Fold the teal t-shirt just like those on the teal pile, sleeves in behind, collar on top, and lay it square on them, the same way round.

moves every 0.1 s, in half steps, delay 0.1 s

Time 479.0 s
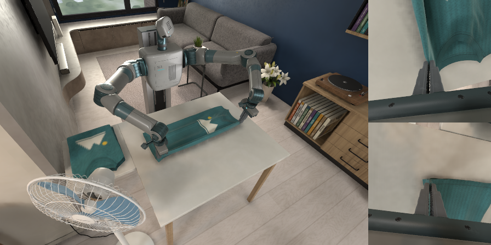C544 R473735420491598517453481586005e407648453 L611735498491598517453481586003e619649571

R511526478501500502500 L511526478
R511522481 L511522481
R508518485 L510518484
R507514487 L507514487
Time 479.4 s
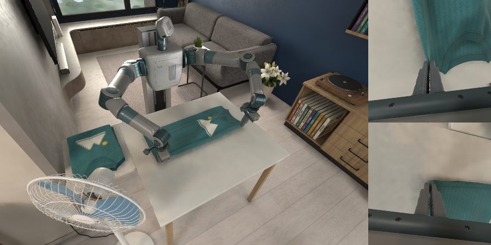C544 R475740417491598518453480586005e413652452 L613740494490598518453480586003e617653566

L504508491500500500500
R500504496
R499500498
hold
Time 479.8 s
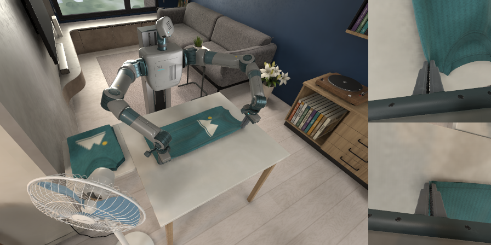C544 R476742415490598518453480586005e415654452 L614742493490598518453480586003e616655564

hold
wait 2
R498498501500500500513 L498498501500500500515
R500498500500500500525 L500498500500500500527
R501494497 L501494497
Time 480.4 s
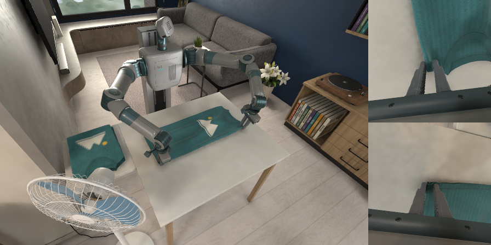C544 R476742415490598518453480586029e415654452 L614742492490598518453480586030e616655564

R503490496500500500508 L503490496500500500508
R504480494 L504480494499500498500e491490487
R505468493496500497506 L504468494496500497506e494484492
R505450493491500496500 L503450492493500495500e497474504
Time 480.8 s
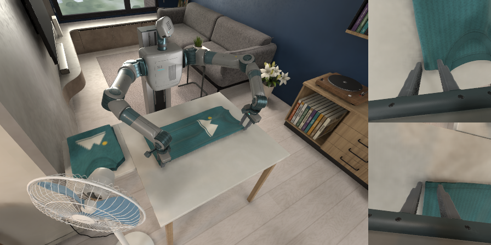C544 R477740414490598518453480586044e416654452 L614740492490598518453480586044e616655563

R504440494488500495500 L503440492488500495500e502468517
R503450496490500494500 L503450496
L502468499494500496500
hold
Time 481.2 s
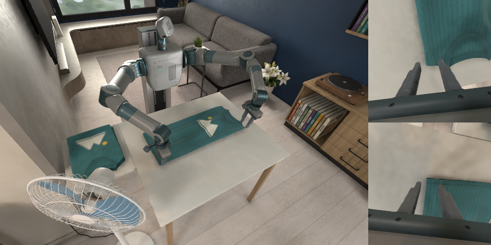C544 R478732413493599513453486587044e414649453 L615732490493599513453485587044e616649566

hold
L498498501
hold
hold
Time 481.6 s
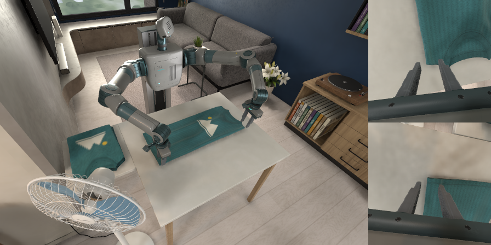C544 R478732412494599512453486587044e413649453 L615732490494599512453486587044e616648566

R510476511496486497503 L482476505496486497503
R522456518493472495506 L464458509492472493506
R536446527491460491500e504466507 L446446514491462491500
R541450533491458491500 L438450518491458491500
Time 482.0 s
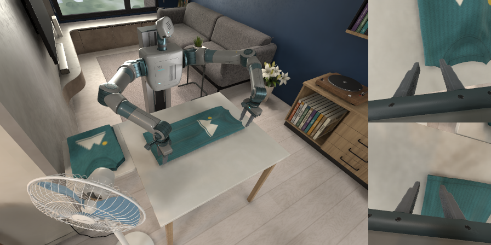C544 R480728414495599510445489583050e412647453 L612728491495599510445489583050e617647568

R548468536494456492500 L429468518495456494500
R553484538497456495503 L420484518497454495500e495472507
R558494540498454496500 L411494519498454496500e490472498
R562498543498454496500 L403496520498454496504e487472493
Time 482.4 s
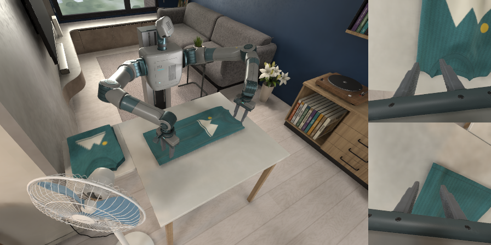C544 R487723419497600505427494568053e414643454 L601723493498600505427495568050e617641572

R567498547498454496500 L395496522497454499500e486472489
R571498551498452496503 L387498524497452499504
R575498551498452496500 L382498524497452499500
R580498551498452496500 L378498524499452498500
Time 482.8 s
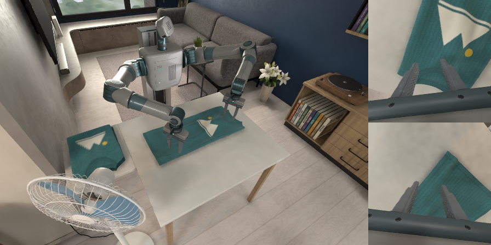C544 R498723426497600503412496547056e420642454 L584723496498600503412497547055e615635572

R580498551498452496500 L375498523499452498500e467468461
R581498553498454496500 L373498524498452501500e460464457
R579498554498454496500 L373498524498454501500
R579498554498454496504 L376498525498454501504
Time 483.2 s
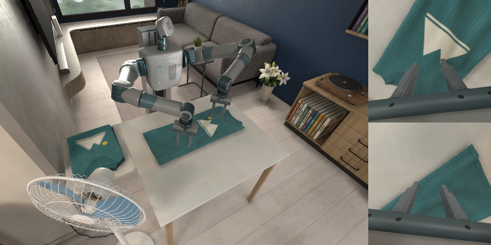C544 R511723434498600502403498522056e429643455 L565723500499600502402499522055e611630567

R577498550498456496500 L379498523500456500500
R576498549498456496500e572504513 L383500521500456500500
R571498547499458498500 L389498520500458500500
R567498544499460498500 L393498519498460501500e436464449
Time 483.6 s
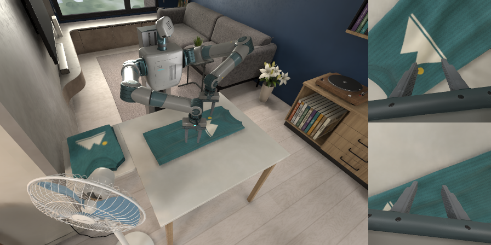C544 R524723442499600501400499497060e440644456 L546723503500600501400500498059e603624559

R561498541499462498500 L402498519498462501500e438466453
R556500539499464498503 L410500517498464501503
R551504535499466498500 L421504516500466500500
R545510531499468498500 L429512514500468500500
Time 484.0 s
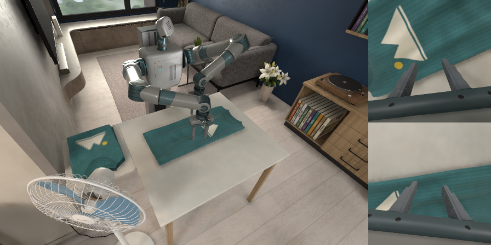C544 R533723449499600500403500477063e449644459 L531723506500600500403500477062e592617551

R541522528499470498500 L437522512500470500500
R538532526499472498500 L440532510500472500500
R535540525500474500500 L445540510501474502500
R531542522500476500500 L451544509501476502500
